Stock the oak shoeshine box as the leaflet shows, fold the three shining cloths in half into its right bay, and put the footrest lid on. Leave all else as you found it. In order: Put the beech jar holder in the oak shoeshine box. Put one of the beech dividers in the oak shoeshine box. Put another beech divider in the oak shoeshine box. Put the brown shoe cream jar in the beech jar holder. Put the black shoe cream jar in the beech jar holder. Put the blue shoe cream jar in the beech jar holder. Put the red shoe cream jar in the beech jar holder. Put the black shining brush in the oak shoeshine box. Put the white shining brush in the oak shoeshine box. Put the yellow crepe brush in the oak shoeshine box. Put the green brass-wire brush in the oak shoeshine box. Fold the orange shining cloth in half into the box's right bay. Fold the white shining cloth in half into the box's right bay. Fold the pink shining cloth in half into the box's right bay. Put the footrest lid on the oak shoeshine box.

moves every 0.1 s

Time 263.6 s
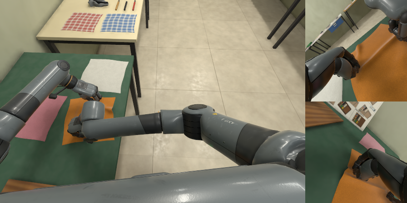C559 R420660304500600500400500503000t517545621i524558624m506555623r487540563e533600294 L423662350500600500400500503000t517452619i524444623m506447621r487460559e394590269 E494558

Rt499495503m500500502 Lt499507505i500501502m500499504
Rt500501501i500498501m500496501r500500502 Li500502501m500500503
Rt500502501i500497501m500496501 Lt500499501i500504500m500504500
Rt500503500i500496500m500495500 Lt500495500i499505500m500506500
Ri499494500m500494499 Li500505500
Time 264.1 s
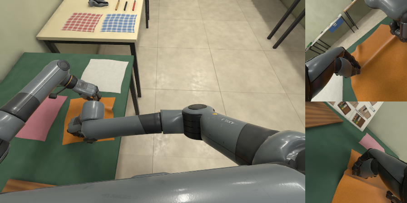C559 R419660304499600500400499503000t517543624i524555625m506552625r487540566e532599295 L423661350500600500400500503000t516458624i524447625m506448625r487460567e394590270 E494558

Ri499493499 Li499506499m500505500
Ri499493498 Lt502487495i499508497m500507496r500500499
Rt501512496i499493497m500494497r500500499 Lt503477491i499513495m500511494r500500497
Rt503522491i499489495m500490494r500500497 Lt505470486i499516493m500514491
Rt504528487i499486493m500488492 Lt504471487m500513492r500500497
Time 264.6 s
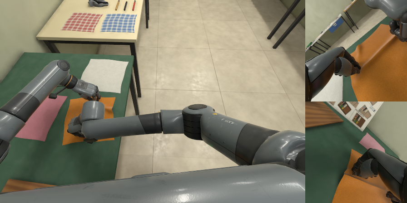C559 R420660304500600500400500503000t516544624i524552625m506548624r487540565e532600295 L423662350500600500400500503000t516455624i524448625m506451624r487460564e393590269 E494558

Ri499486494m500489493r500500497 Lr500500497
Ri499486494r500500497 Lm500512493r500500497
Rr500500497 Lr500500497
Rr500500497 Lr500500497
Rr500500497
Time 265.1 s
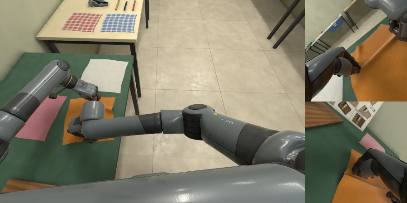C559 R420660304500600500400500503000t516545623i524552625m506548624r487540560e532600295 L423662350500600500400500503000t516455624i524448625m506451624r487460559e393590270 E494558

Lr500499498
Rr500501498 Lr500499498
R500500501 L499501501
R500498501r500501499 L499499500r500499499
R499496501r500501499 L499495500r500499499
R500493500t504525488i499486494m500490494r500501499 L499492500t505474488i499515493
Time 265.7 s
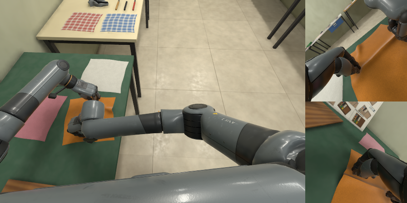C559 R420659303500600500400500503000t516545623i524552625m506548624r487541557e533599294 L423661349500600500400500503000t516455624i524448625m506451624r487458557e393590269 E494558

R501492500500498500500t502512494i500497498m500500498r500500501 L500491500500498500500t503487494i500505498m500502497r500500502
R501492500500496501500t501487500i501516501m500514501r500499505 L500492500500495499500t501512501i501484502m500485501r500502506
R503493501500493501500t500470501i503527501m500533503r500498508 L497494500500493499500t501525501i503473500m500468502r500501507
R505494501500491501500t501472502i502521500m500527502r500499508 L493495500500492498500t501528501i502474499m500474501r500500507
R506495501500491502500t500477500i501515498m500518499 L491496499500492498500t500524499i502483498m500482499r500500505
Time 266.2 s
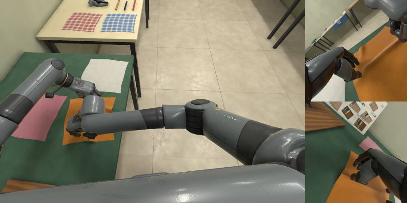C559 R421655304499600500400499494035t517523624i526575626m506575626r487540564e535597298 L421657350502600500400502494033t517474625i526425626m506425626r487459564e391589266 E494558

R507496501500492502500m500507498 L491496499500492499500t500513499i501494499r500501503
R507497501500493501500 L493498499500494499500
R506499502500495500500i500502500m500502500 L494499500500496499500
R503500501499498500500
L499500500500499500500
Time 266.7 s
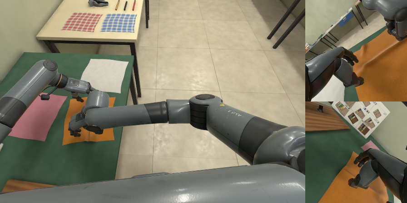C559 R424654304497600500401497483052t517513623i527581624m506581624r487540567e537595300 L418656350504600500401504484052t517487624i527419625m506419625r487460567e389589263 E494558

hold
hold
R500503500 L500503500
R500507500 L500507500
R501510500 L500510500
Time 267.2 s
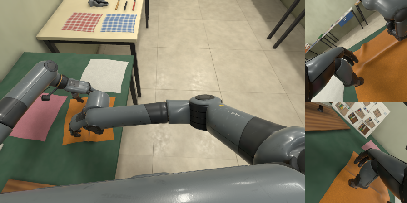C559 R424656305497600499401497483052t517513623i527581624m506581624r487540567e537596300 L418657350504600500401504484052t517487624i527419625m506418625r487460567e389590263 E494558

R501511500 L500510500e501500503
R500509500 L501508500
R500507500 L500506500
R500505499 L500505500
R500504500 L500503500
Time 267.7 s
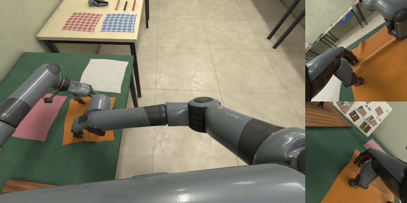C559 R424660304497600499401497483052t517513623i527581624m506581624r487540567e537597299 L418661350503600500401503484052t517487624i527419625m506418625r487460567e390590264 E494558

R500503500 L500504500
R501504501 L500504500
hold
R501504501500500500500t501500501
Lt499500500
hold
Rt501502500i500498500m500498500 Lt499498500i500502500m500503500
